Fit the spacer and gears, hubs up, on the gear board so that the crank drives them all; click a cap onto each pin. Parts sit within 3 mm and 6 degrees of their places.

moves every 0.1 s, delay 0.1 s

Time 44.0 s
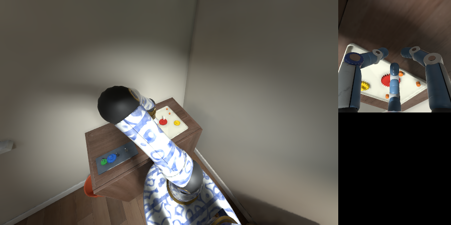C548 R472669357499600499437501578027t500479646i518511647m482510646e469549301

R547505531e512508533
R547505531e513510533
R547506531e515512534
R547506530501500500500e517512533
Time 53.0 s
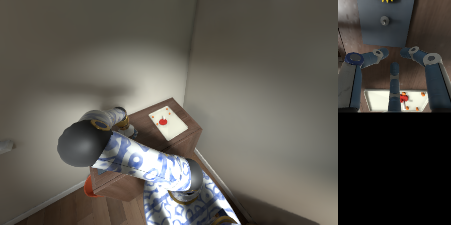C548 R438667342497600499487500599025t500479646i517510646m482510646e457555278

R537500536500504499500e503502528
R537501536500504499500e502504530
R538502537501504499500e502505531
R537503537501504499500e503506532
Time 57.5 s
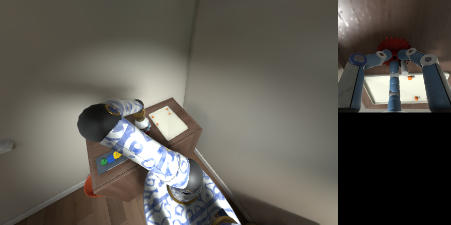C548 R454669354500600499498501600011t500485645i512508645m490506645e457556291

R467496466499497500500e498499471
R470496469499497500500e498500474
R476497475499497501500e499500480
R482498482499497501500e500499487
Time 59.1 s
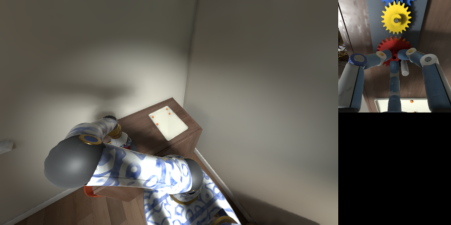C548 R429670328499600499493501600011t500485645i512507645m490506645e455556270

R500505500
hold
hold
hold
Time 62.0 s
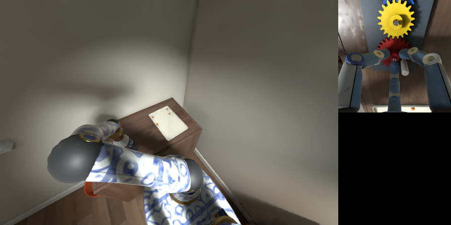C548 R429677328499600499493501600018t500482645i515509645m487507645e452560273

R502477501500498500500t500500501m497502501
R503470504500495500500i501501501m497502501
R511475514500492500500t500499501m497502501
R524489528500491499500
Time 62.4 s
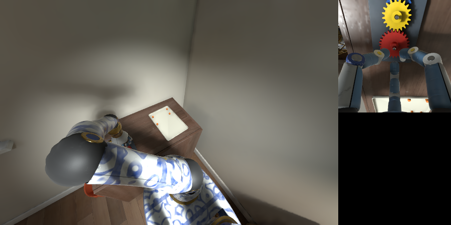C548 R430666329498600499488501599021t500481646i516509646m485509646e457555271

R533501539500491499500e501499529
R536505542500491500500m499501500e500501534
R537505542500491500500e502502536
R537505542501491500500e503503537
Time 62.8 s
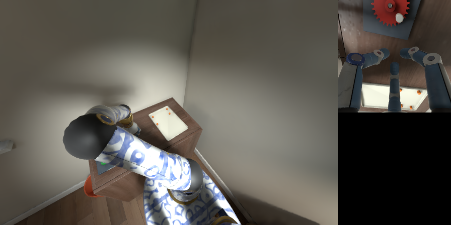C548 R444667345499600498475501597023t500481646i517510646m483510646e459553282

R536506542501491499500e504505537
R537505542501491499500e505507538
R536505543501491500500e507508538
R536505543501491500500e509509538
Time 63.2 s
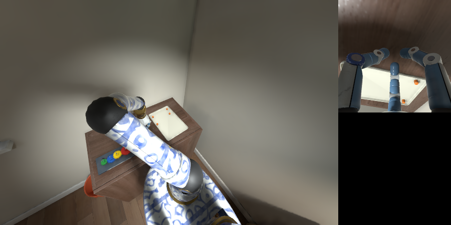C548 R459669363499600499462501593023t500481646i517510646m483510646e461555298

R537505542501491500500e510511538
R537505542501491500500
R536505542501491500500
R536505542501492500500
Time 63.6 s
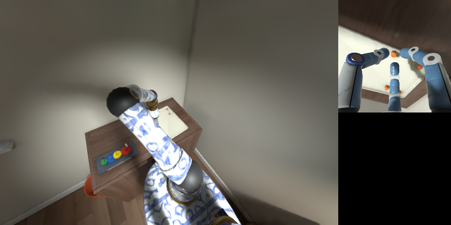C548 R474671381499600499450501587023t500481646i517510646m483510646e465560314

R536505542501492500500
R537505542501491500500e518519535
R535505540501491500500
R533504537501491499500
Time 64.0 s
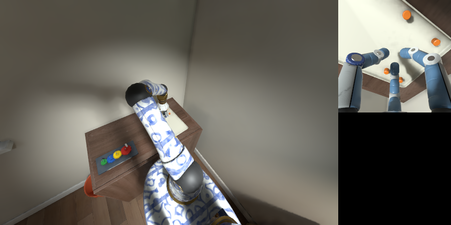C548 R490673398500600499439501580023t500481646i517510646m483510646e473567330

R528503532501491500500
R521503526502491500500
R514502516502493500500
R506501507
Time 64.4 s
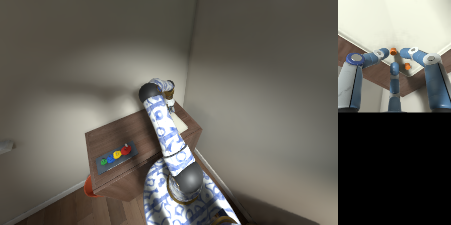C548 R500675411500600500430500571023t500481646i517510646m483510646e481574341

hold
R499500500500500500500
hold
hold
R499508500
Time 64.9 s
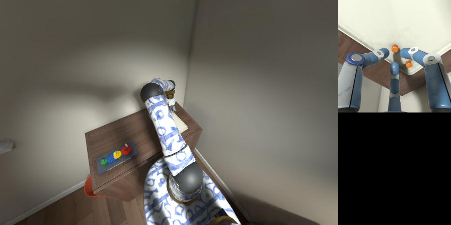C548 R501675412500600500428500570023t500481646i517510646m483510646e483575342

R499516500
R500518500
R500515500t500502500i499499500m501499500
R500511500t500504500i497498500m503498500
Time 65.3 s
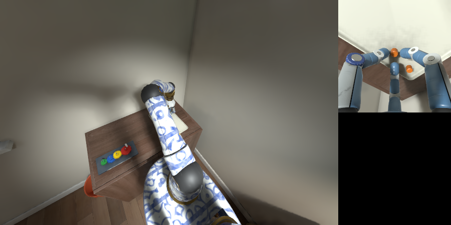C548 R501680412500600500428500570023t500481646i517510646m483510646e482577343

R500506500t500504500
R500503500t500504500i497498500m504498500
Rt500504500i497498500m504498500
Rt500501500i499500500m500499500
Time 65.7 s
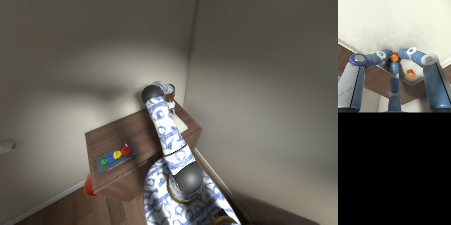C548 R501683412500600500428500570016t500485646i514508646m486508646e482579344

Rt500509495i488493493m512493493
Rt500518490i478487485m522487485
Rt500520488i475486482m525486482
hold
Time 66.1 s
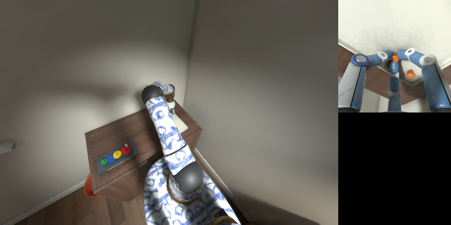C548 R501684412500600500428500570009t500488645i511506645m489506645e482579344

hold
R495498493500503500500t500517490i477487483e491498494
R488496485500507500500m524487483e486492488
R480493477501509500500e482485481
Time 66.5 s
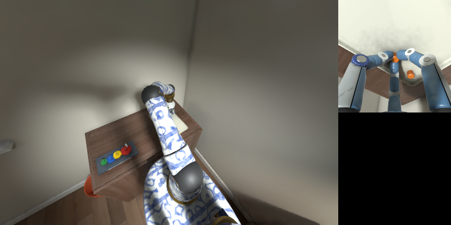C548 R500684410500600500430500571008t500489645i511506645m489506645e481579343

R475492471500509500500
R470491465500509500500
R467490461500509500500
R466489459499508500500
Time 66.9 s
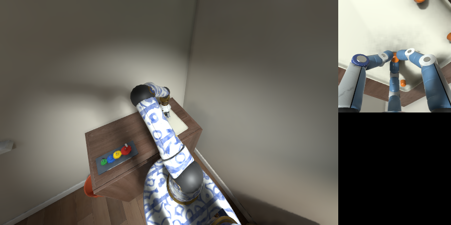C548 R490681399500600501439499580008t500489645i511506645m489506645e473571334

R465489459499508500500e479483463
R465490460499509500500
R465490460499509499500
R466490460499509499500
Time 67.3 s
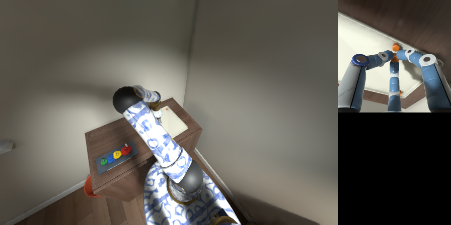C548 R475676382500600502450499587008t500489645i511506645m489506645e465563318

R466490460500508500500
R465490459500508500500e490490460
R465490459499509500500e490492459
R465491459499509500500e492494460
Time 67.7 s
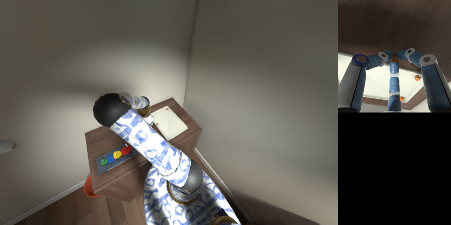C548 R463672367500600502460498591008t500489645i511506645m489506645e460557301

R466491460499508500500e495494461
R465491460500508500500e497496462
R466492460500509500500e498497463
R468493462500509500500m524488483e498499466
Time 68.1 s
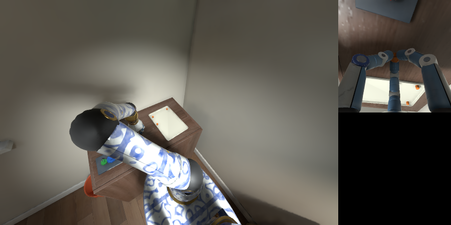C548 R446668348501600502473498596008t500489645i511506645m489506645e458554284

R471494466500509500500e498501470
R476497473499508500500e498503477
R483500480499508500500e498504484
R491501489e498503491
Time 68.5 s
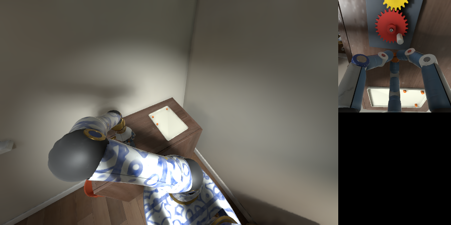C548 R434666334501600502486498599008t500489645i511506645m489506645e457555271

R497500497500502501500
hold
hold
R495504494499500500500
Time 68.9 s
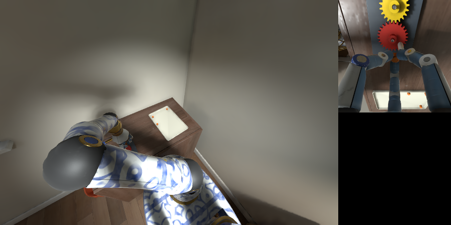C548 R432666331501600502491498600008t500489645i511506645m489506645e457555269

R491508489
R491510490499500500500
R493510493
R497510497
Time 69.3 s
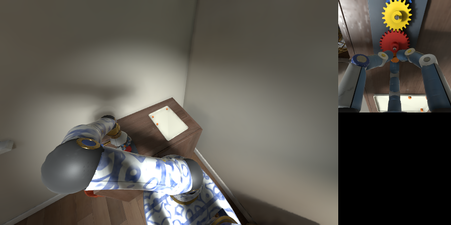C548 R429668328501600501491499600008t500489645i511506645m489506645e455557268

R501509500
R502508501
R501507501
R500505500
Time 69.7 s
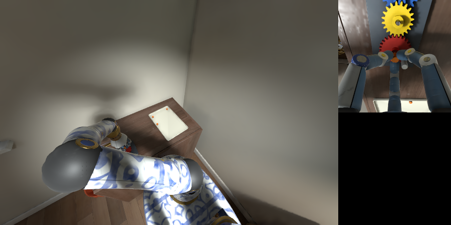C548 R428672327501600500491500600008t500489645i511506645m489506645e453559269

hold
hold
R500504500
R500507500
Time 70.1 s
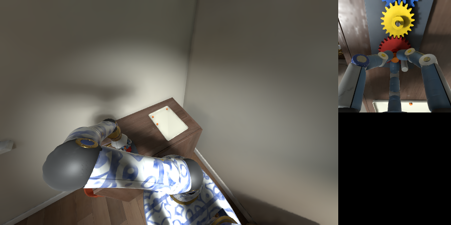C548 R428674327501600500491500600008t500489645i511506645m489506645e453559269

R500507500i476488484m525488483
R500505500t500518489i475488483m525488482
R500500500
R500496501
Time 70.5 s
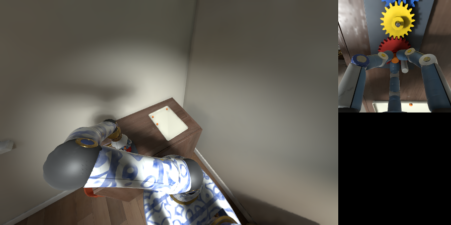C548 R428674327501600501491500600008t500489645i511506645m489506645e452560270

R500496501t500519489i474487482m526487481
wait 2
R500498500t500510495i486493492m514493492
R500499500t500500499i499500500m501500500
Rt500499500i501500500m499500500
R500500500t500499499i501501499m499501499
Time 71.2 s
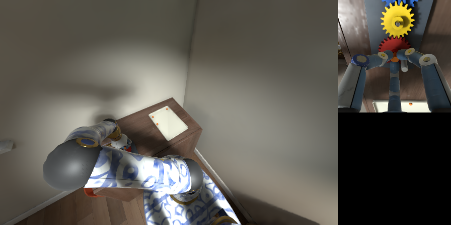C548 R428674327501600500491500600011t500487645i512507646m488507646e453559270

Rt500499499i501501499m499501499
hold
R501498500t500499500i501501500
R501491500
R501482501500499500500t500499500e507493495
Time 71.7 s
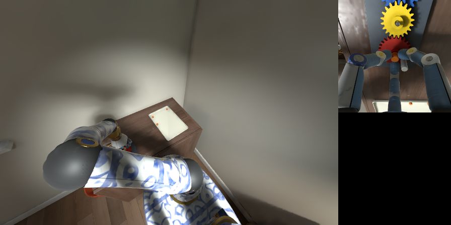C548 R428673327501600500491500600015t500485645i514508645m487508645e453559270

R504474506500495500500t500498500i501501500m499501500e510489497
R509472513500491500500t500497501i502501501m498501501
R518479526500490500500t500497501i502501501m497502501
R525488538500489499500t500497501i502501501
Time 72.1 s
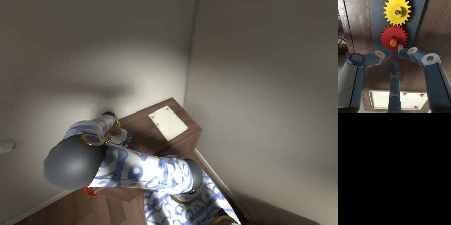C548 R431663331500600501482499598019t500483645i515509646m485509645e458554269

R529496544501489499500t500498501m498501501
R530500544501489499500
R531502543501489500500e501504533
R531504544501489500500
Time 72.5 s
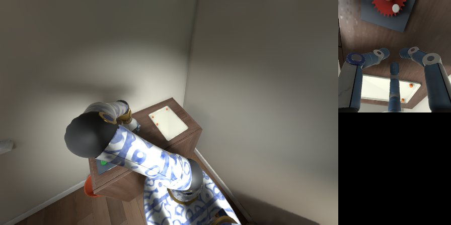C548 R441661347501600501468499595023t500480646i517509646m483510646e460552282

R530505544501490500500
R530505544501490500500
R530506544501489500500
R530507543501489500500e505511537
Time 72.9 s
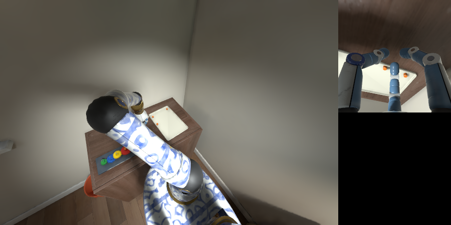C548 R456663368501600502452499588023t500480646i517509646m483510646e461554297

R530507544501489500500
R530507544502489500500
R530508544502489500500
R530508543501489500500
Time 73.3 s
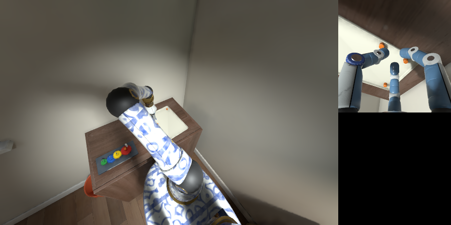C548 R469667386500600503438498579023t500480646i517509646m483510646e465560314

R529509543501489500500e514519535
R529509543502489500500e515521534
R530509543502489500500e518522534
R530509543501489500500
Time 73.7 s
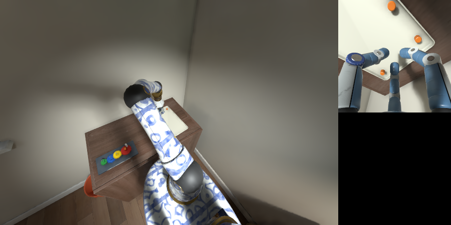C548 R481670404500600503427498568023t500480646i517509646m483510646e471568329

R528509540501490500500
R524508536502490500500
R519506529502489500500
R514505522502490500500
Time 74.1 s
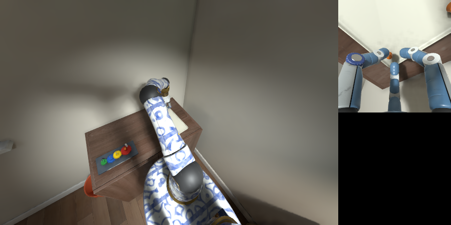C548 R492674420500600504417498556023t500480646i517509646m483510646e481578343

R508503512501494500500
R502500504
hold
hold
